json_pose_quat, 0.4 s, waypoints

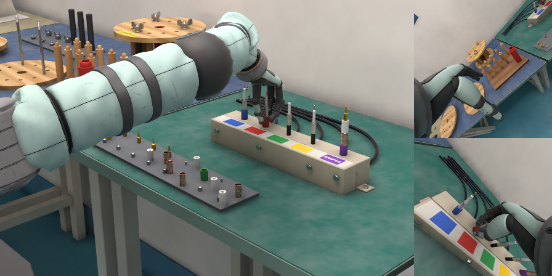R 728 -72 71, 0 0 -100, 100 -1 0, 6, tips 13 30 105, 20 50 105, 5 49 105. L 373 467 290, 0 0 -100, -100 0 0, 81, tips 13 10 103, 18 -89 104, 3 -90 105. Base. Camera -185 -946 544, 61 70 -38, 75 -66 -2
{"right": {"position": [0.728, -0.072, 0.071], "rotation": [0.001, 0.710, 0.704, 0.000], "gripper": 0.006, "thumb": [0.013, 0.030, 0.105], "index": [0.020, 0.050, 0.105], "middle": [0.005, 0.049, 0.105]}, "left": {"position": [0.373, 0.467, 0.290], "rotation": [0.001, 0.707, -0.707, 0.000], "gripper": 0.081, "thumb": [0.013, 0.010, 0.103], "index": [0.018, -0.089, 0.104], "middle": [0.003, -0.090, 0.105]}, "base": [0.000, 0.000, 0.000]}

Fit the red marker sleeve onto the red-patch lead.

{"right": {"gripper": 0.010, "thumb": [0.013, 0.028, 0.105], "index": [0.020, 0.052, 0.105], "middle": [0.006, 0.051, 0.105]}}
